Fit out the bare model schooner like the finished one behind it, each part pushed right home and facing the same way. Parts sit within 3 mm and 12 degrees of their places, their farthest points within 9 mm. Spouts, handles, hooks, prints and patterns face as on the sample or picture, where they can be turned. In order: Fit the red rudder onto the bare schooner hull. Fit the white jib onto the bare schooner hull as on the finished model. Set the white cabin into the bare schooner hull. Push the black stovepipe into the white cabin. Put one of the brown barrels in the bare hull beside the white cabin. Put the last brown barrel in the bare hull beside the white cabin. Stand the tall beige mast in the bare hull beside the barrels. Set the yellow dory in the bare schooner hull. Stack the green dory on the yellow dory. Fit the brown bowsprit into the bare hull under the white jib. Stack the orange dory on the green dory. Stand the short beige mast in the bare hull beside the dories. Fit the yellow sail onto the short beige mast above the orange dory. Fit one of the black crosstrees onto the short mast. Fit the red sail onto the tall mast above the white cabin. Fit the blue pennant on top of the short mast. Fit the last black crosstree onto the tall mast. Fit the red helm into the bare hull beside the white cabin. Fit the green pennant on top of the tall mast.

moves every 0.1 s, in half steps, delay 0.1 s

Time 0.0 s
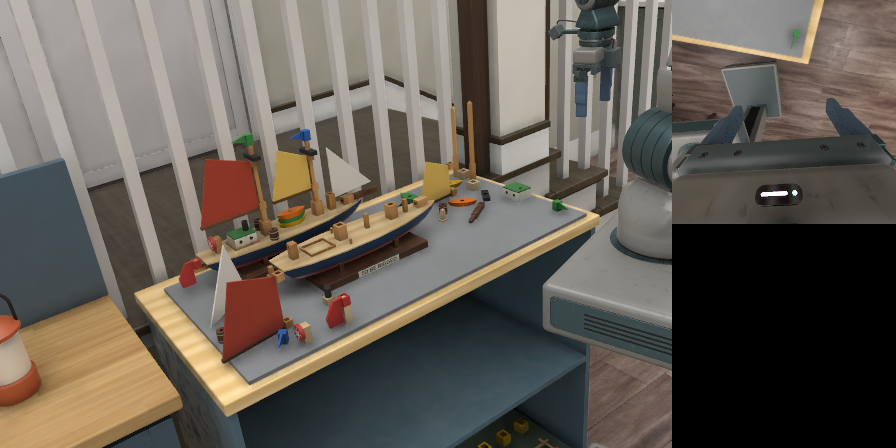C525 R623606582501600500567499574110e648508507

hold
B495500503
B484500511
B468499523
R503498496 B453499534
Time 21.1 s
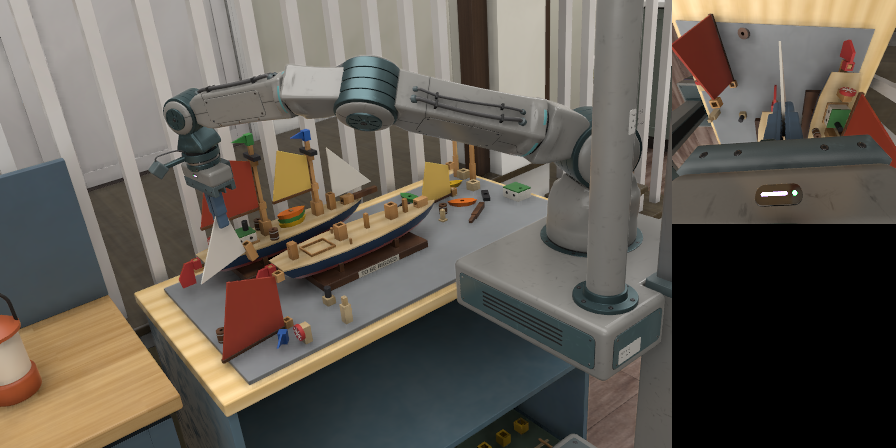C525 R429625536505600506438498579003e506561496

R533420521504540501500e521460497
R535432522502540500500e520464499
R537438522502540500500e519466497
R537444522504540501500
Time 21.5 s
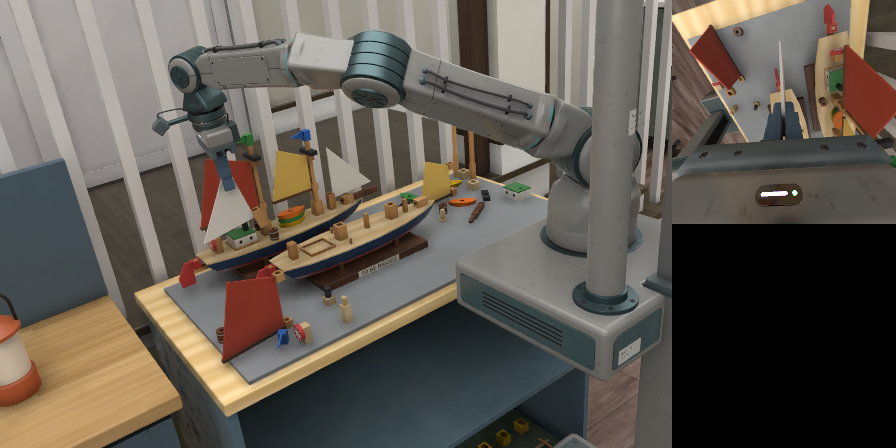C525 R435608540506600507462496593003e510552495

R537450522504540501500
R537456522504540501500
R539460524504540501500
R539462522504540501500
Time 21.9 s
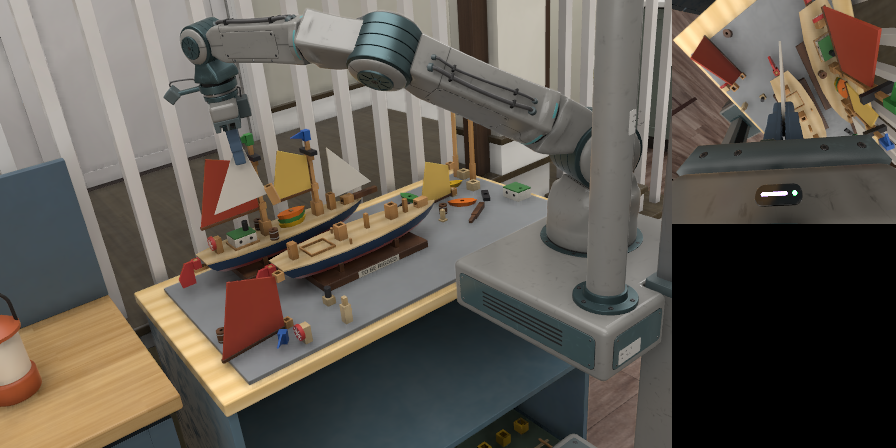C525 R443598545507599507490493599003e513546494

R539466522504540501500
R539470524504540501500
R539472524504540503500e510488489
R539474522504540503500e509488491
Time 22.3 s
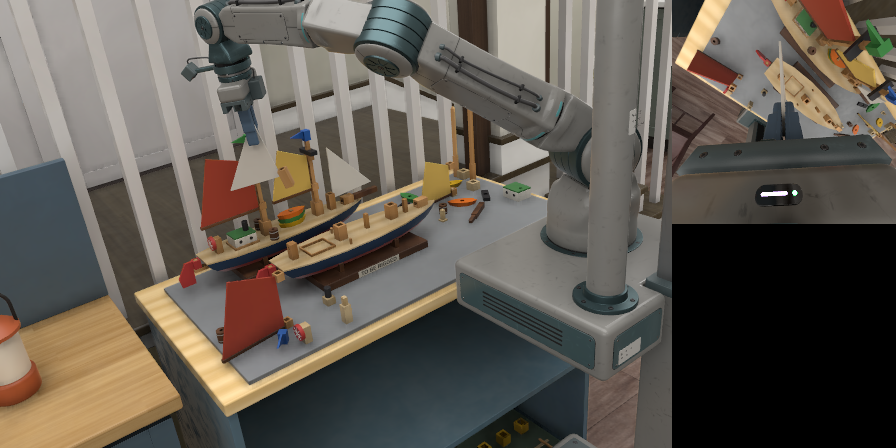C525 R450591549508599508518491598003e517541493

R537476522504540501500e511488496
R539478524504540501500e510488498
R539480524504540501500
R539482522504540501500
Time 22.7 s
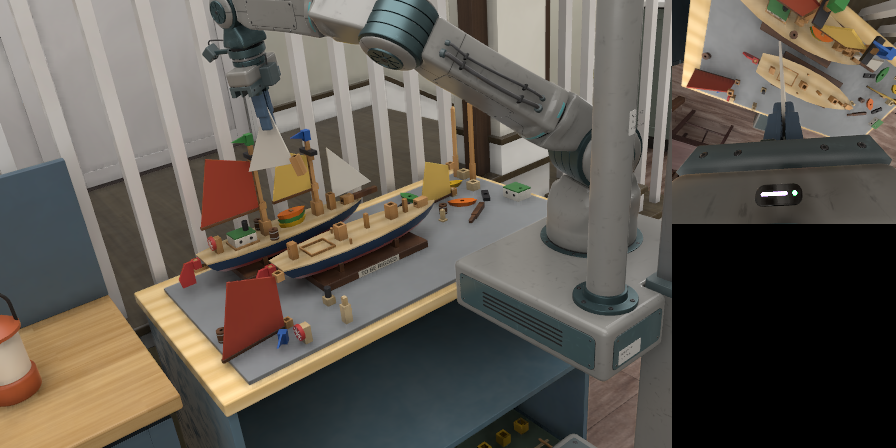C525 R458586554509599508545488589003e519539492

R539484522506540501500
R541486524506540501500
R541486524506540503500
R541488524504540503500e503496494
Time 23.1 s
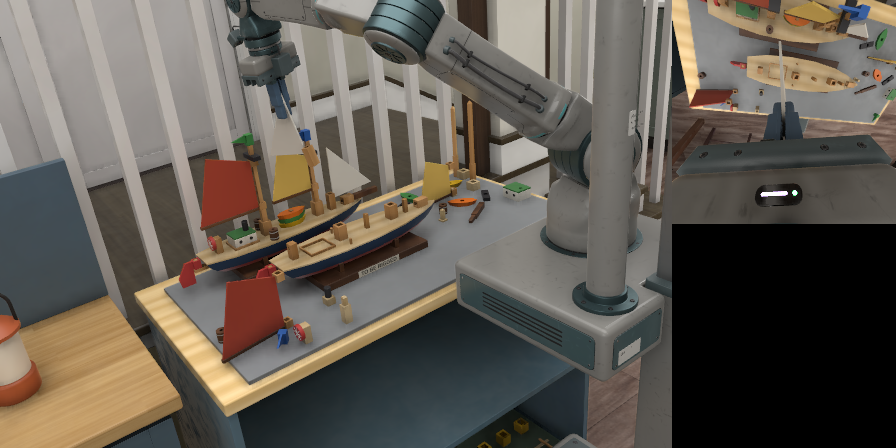C525 R466583559511599509568486572003e521537491

R541490524504540503500
R541492524506540501500
R541492524506540501500
R543494525506538501500
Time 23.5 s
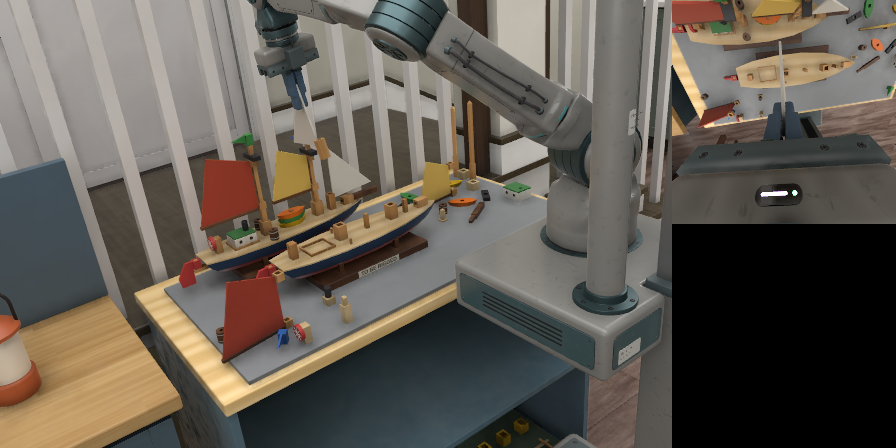C525 R474581564511599509585486550003e522535490

R542496527506540501500
R544498527506540501500e496504497
R544498527506540503500e494506497
R544502527506538503500
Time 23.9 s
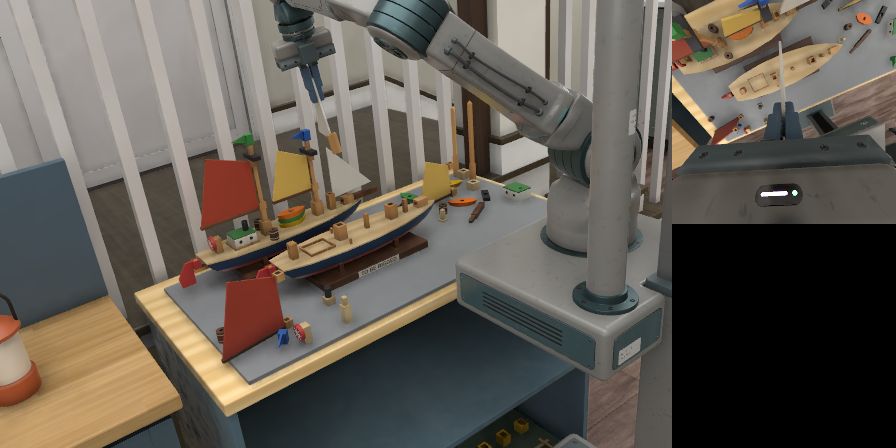C525 R482580569513599510596485524003e522535489

R546504527506540503500
R548506530506540501500
R548508530508540501500
R550510530508540501500
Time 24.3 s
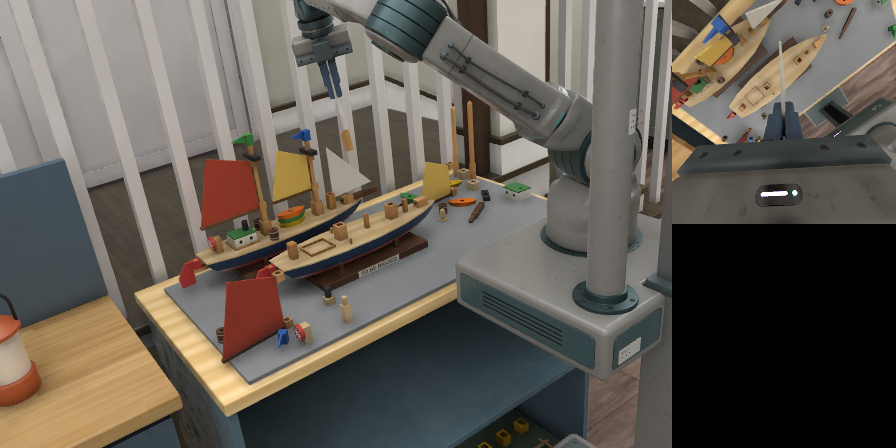C525 R492580574514599510599487496003e521536490

R550514530508540503500e489514504
R554518533506538503500e487516508
R556522533506538503500e486518510
R558528533508540503500
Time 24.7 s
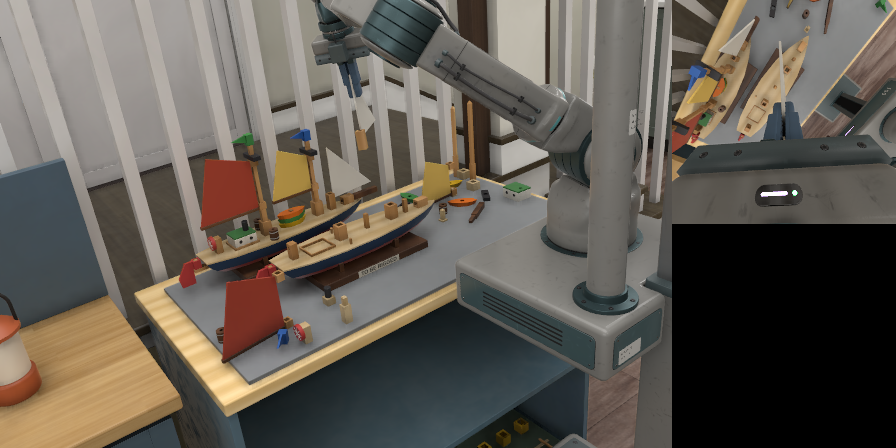C525 R502583580515598511594489468003e519538491

R559536535508540501500
R559546535508540501500
R559556537508540503500
R557570535508538503500e474536524
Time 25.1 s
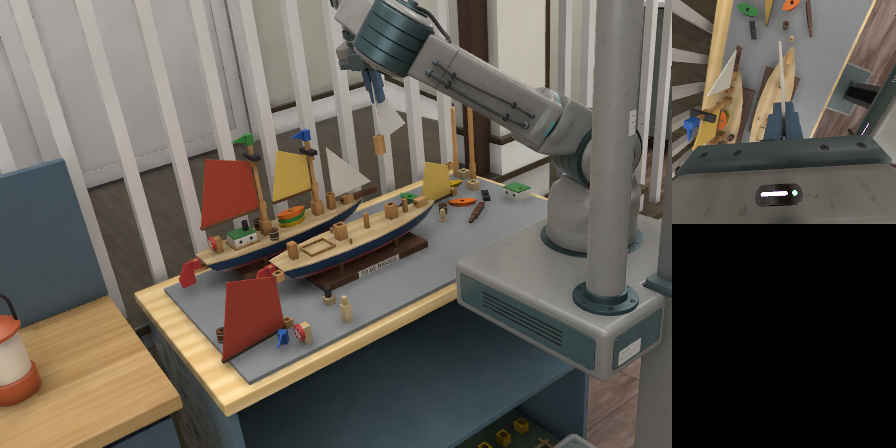C525 R514590587517598512582493443003e516542494

R554582531508536503500e470544526
R541588524506532501500
R528584516506528501500
R515570508506522501500
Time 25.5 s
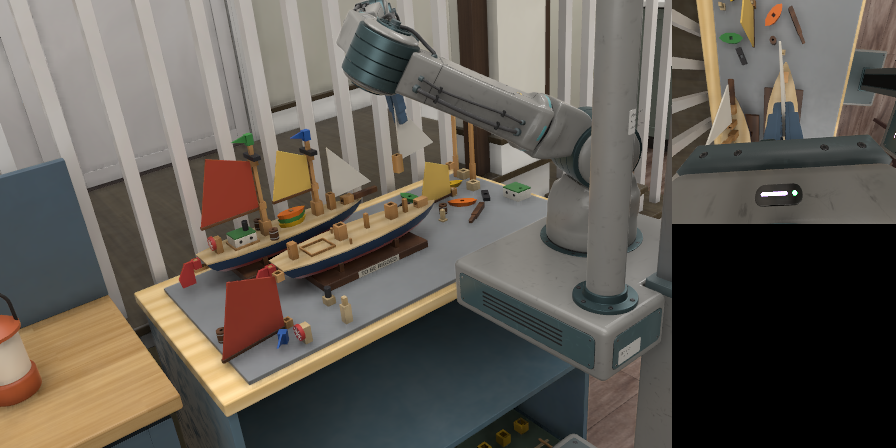C525 R524606594517598512565498424003e511550499

R508556503504516503500
R504538501502510502500
R502524500e493516505
R500510500
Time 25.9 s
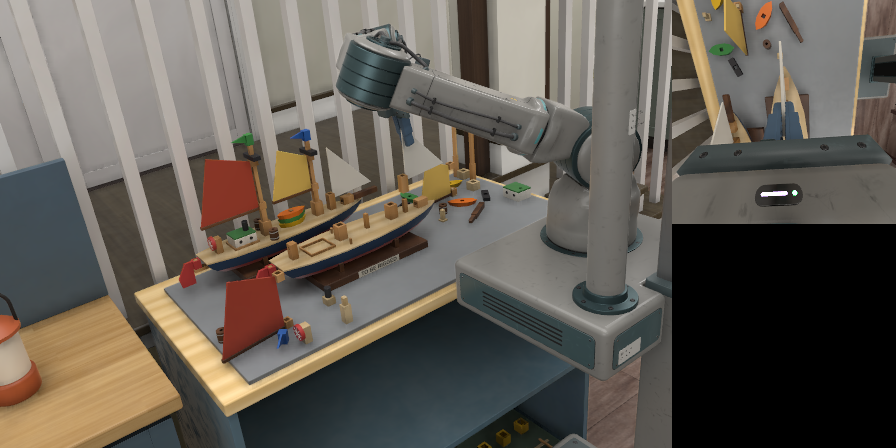C525 R526618595518598512555501416003e508556500

hold
R500500500
hold
hold
R498502500498494500500
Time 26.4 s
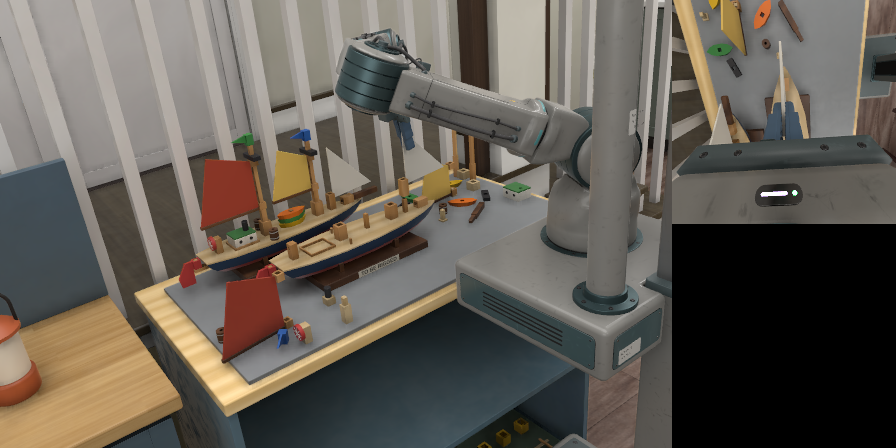C525 R526620595518598512555501416003e507557500

R498506500498490500500
R498508500498492500500
R500508498
R500512500
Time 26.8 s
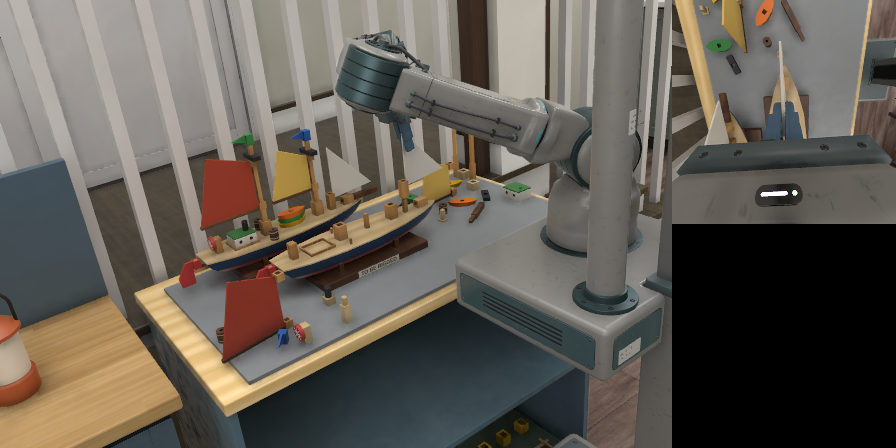C525 R526621595517598512558500419003e507557500

R500516500500502500500
R500516500500506500500
R502510498500510500500
R502504498
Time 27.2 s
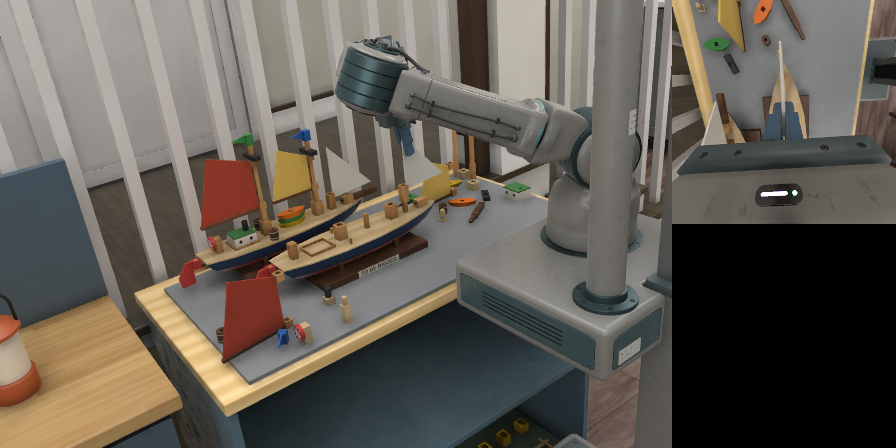C525 R526623595518598512557499418003e507558500

hold
hold
R500510500
R500522500
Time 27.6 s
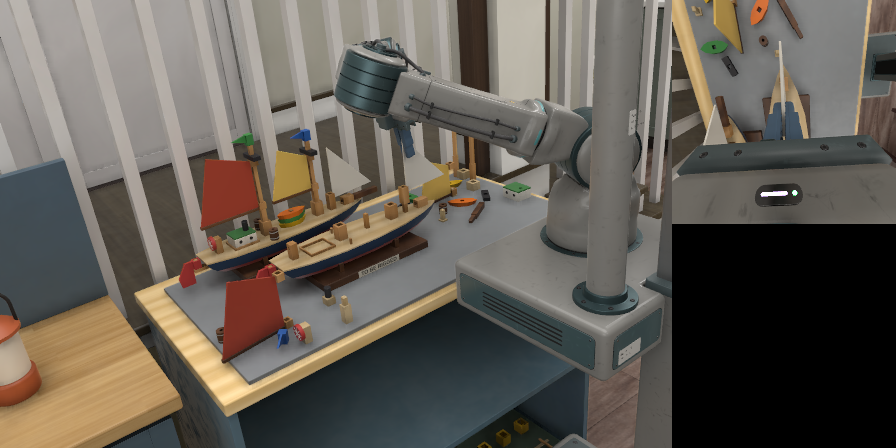C525 R526624595518598511555500416003e507558501

R500528500
R500528500500502500500e492518501
R502524500e492518501
R502520500
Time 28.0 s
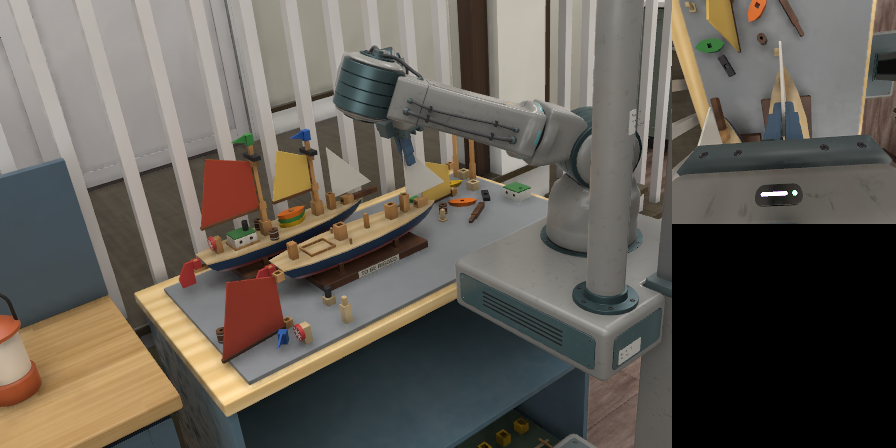C525 R526629595518598511554500416003e506560501

R500512500
hold
hold
R500506500
R500502500500500500511
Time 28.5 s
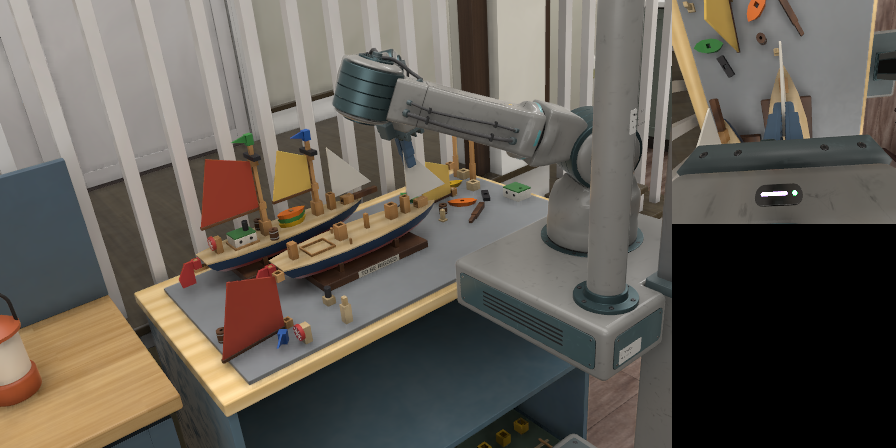C525 R526630595518598511554500416003e505561501

R500500500
hold
hold
hold
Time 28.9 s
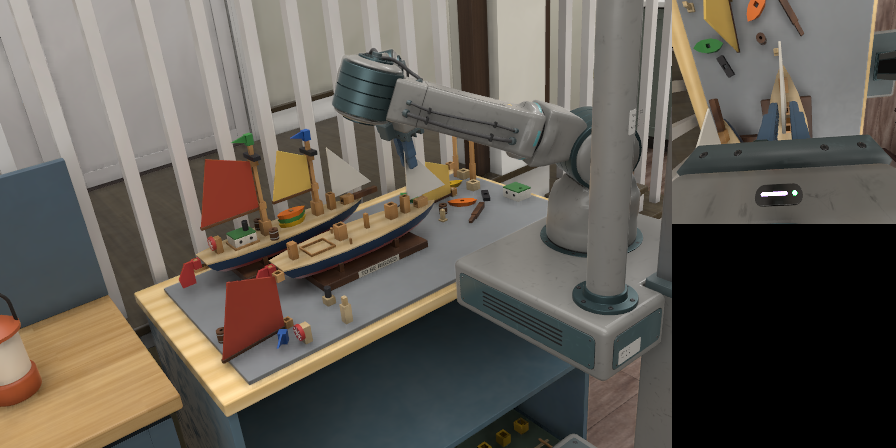C525 R526630595518598511554500416014e505561501

hold
Re508482501
Re527442508
R502500500e544412515
Re554404520
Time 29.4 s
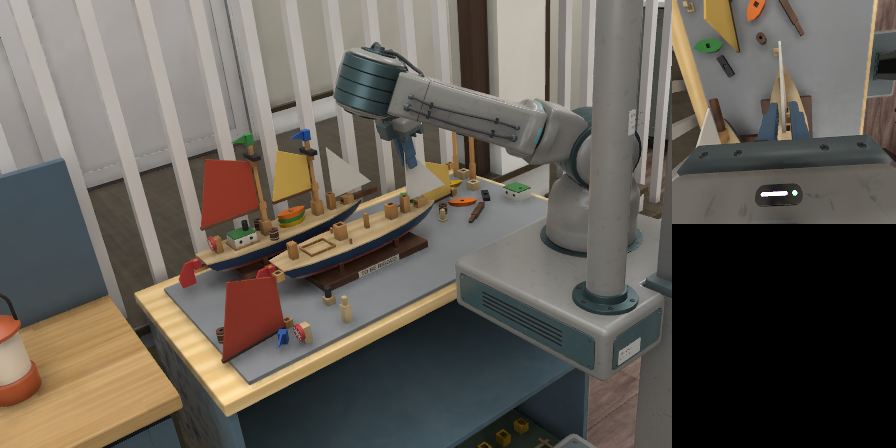C525 R526630595518598511554500416014e507557502

Re557412525
Re558420529
R500500500e560428533
Re559436535
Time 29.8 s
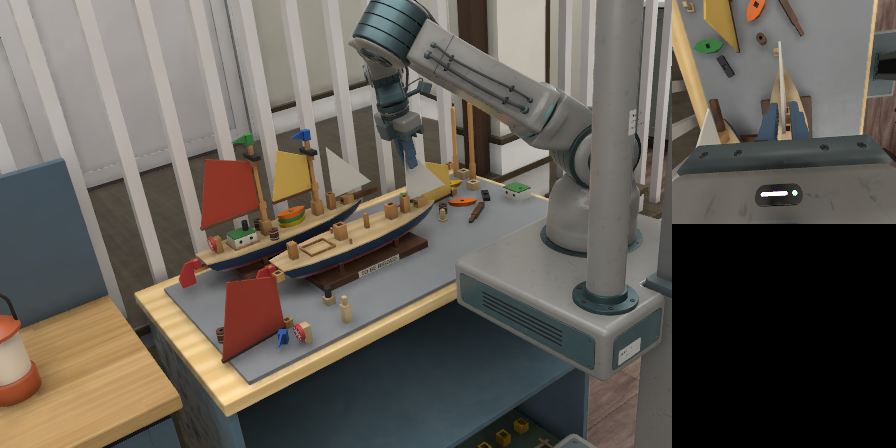C525 R526630595518598511554500416014e518539507

Re559444535
Re559450537
Re557456539
Re555462539
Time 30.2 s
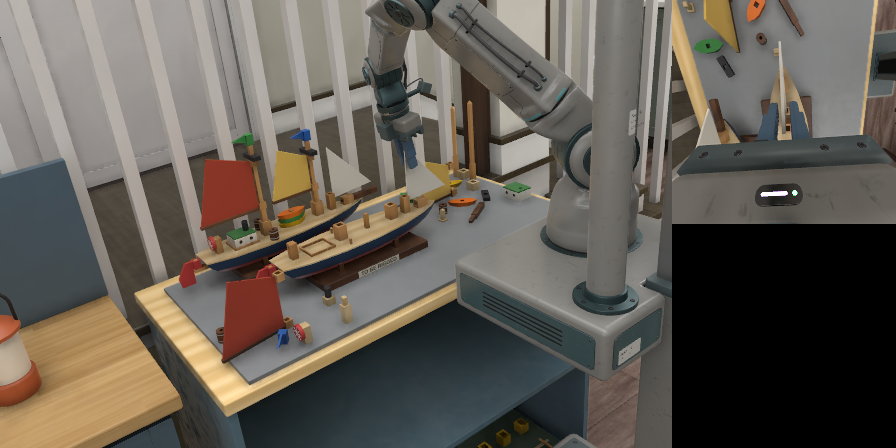C525 R526630595518598511554500416014e530527514

R500500498e553468538
Re551474538
Re549478538
R500498500e545482535
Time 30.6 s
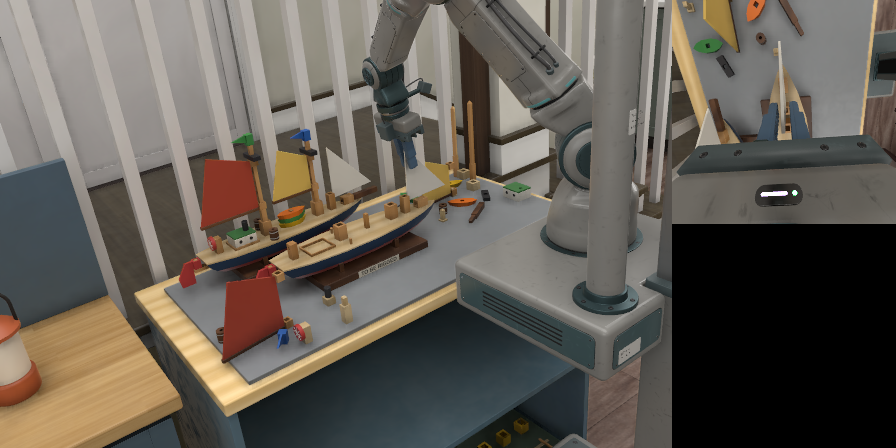C525 R526630595518598511554500416014e541520521

Re531488525
hold
hold
hold
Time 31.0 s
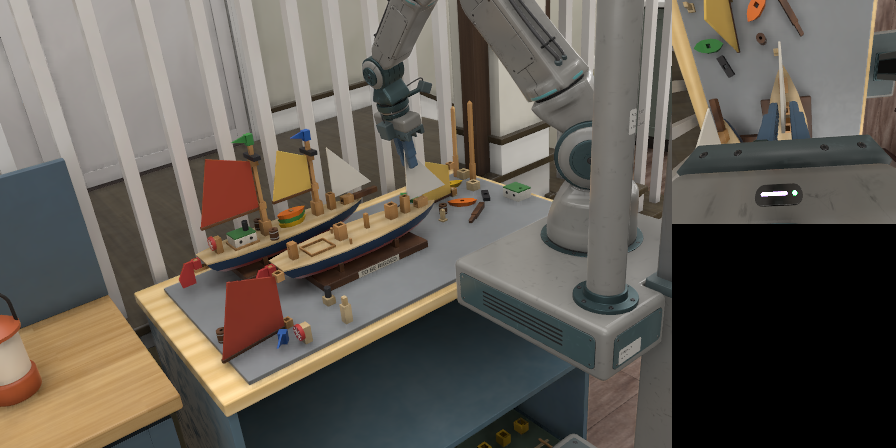C525 R526630595518598512554500416014e547518526

hold
R500490500
R500478500
R500454500
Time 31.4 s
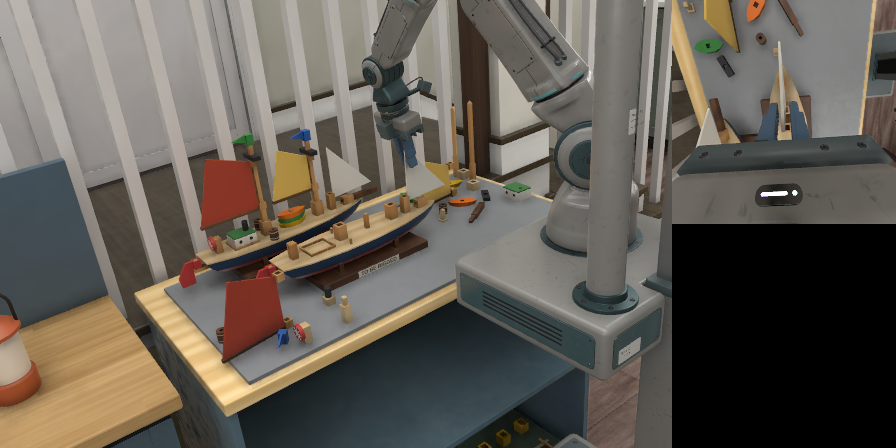C525 R526629595518598511554500416014e547517526

R502438500
R504428503
R509430505
R530450517
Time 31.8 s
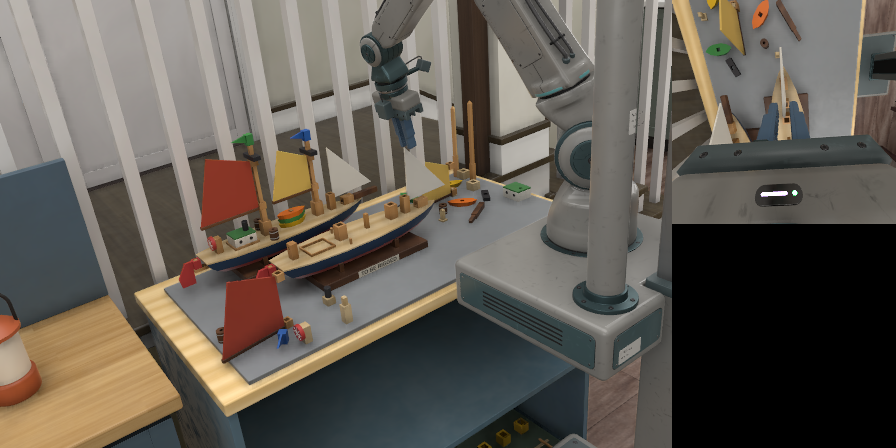C525 R526616595517598512554500416014e553514523

R552478528
R575508540
R586524548500502498540
R592538548500502498540
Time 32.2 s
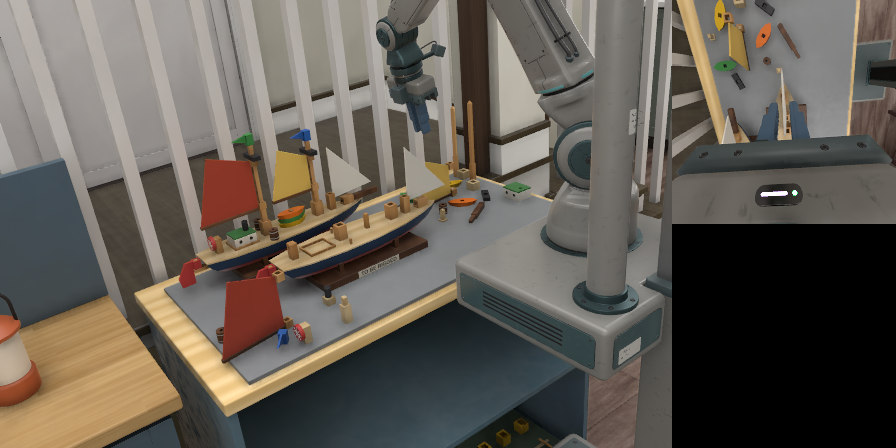C525 R538613601518598511554500416014e558511524

R590544548500502500540
R588550548500502500516
R586552548500504500500
R584556545
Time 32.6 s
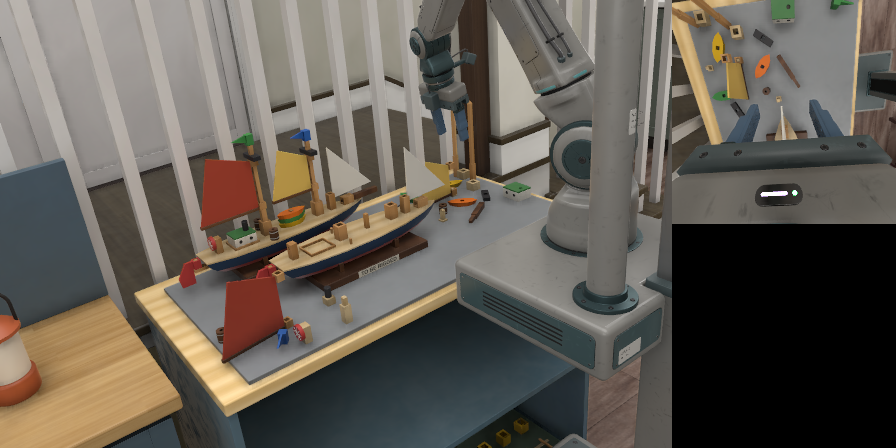C525 R556622611518598511553500415066e559514532

R582558545500502500500
R580560545500502500500
R580562543
R578564542500502500500
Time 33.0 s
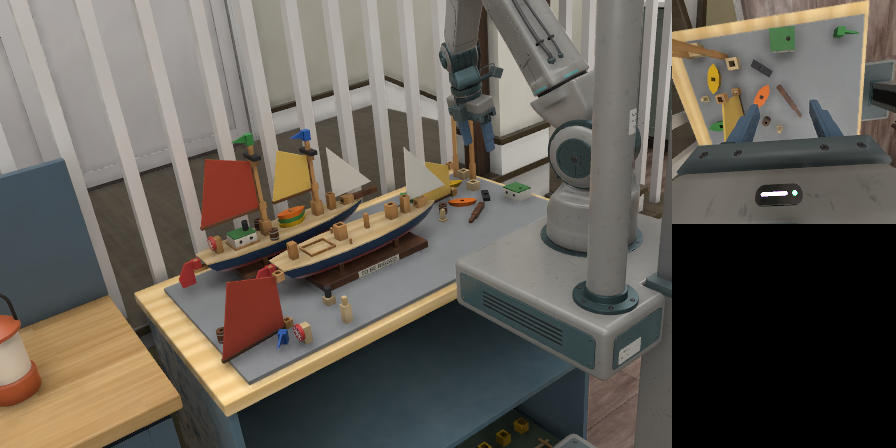C525 R572634620518598510551499414066e560519545

R577568542500502500500
R571570539
R565572536502502500500
R556568529
